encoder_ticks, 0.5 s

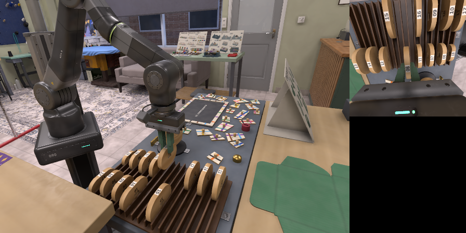R joints -39 44 77 0 59 -87, 529 291 115, 0 0 -100, -82 -58 0, 13. Torso joints 432. Base. Camera 998 94 464, -81 40 -43, 46 89 -5
1610,2550,2922,2048,2719,1062,13,432,0,0,2048

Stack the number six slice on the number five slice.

1608,2357,3063,2163,2521,971,0,432,0,0,2048
